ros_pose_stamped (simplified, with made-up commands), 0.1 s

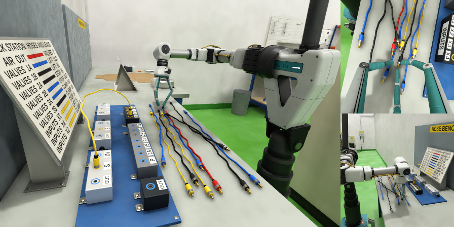R 433 -438 42, 8 28 -96, 96 -29 0, 24, tips 0 -18 199, 16 9 200, -16 9 200. Base. Camera 682 523 354, -29 -89 -35, -96 29 6
pose: {position: {x: 0.4326, y: -0.4375, z: 0.0416}, orientation: {x: -0.796, y: -0.587, z: -0.118, w: 0.088}}
gripper: {position: 0.0239}
thumb: {thumb_x: 0.0000, thumb_y: -0.0183, thumb_z: 0.1992}
index: {index_x: 0.0157, index_y: 0.0093, index_z: 0.1996}
middle: {middle_x: -0.0162, middle_y: 0.0091, middle_z: 0.1998}
base: {forward: 0.0000, left: 0.0000, turn_left: 0.000}

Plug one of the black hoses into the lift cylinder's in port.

pose: {position: {x: 0.4436, y: -0.4228, z: 0.0429}, orientation: {x: -0.769, y: -0.639, z: -0.025, w: 0.017}}
gripper: {position: 0.0238}
thumb: {thumb_x: 0.0000, thumb_y: -0.0179, thumb_z: 0.1992}
index: {index_x: 0.0157, index_y: 0.0094, index_z: 0.1996}
middle: {middle_x: -0.0170, middle_y: 0.0099, middle_z: 0.1995}
base: {forward: 0.0001, left: 0.0001, turn_left: 0.000}
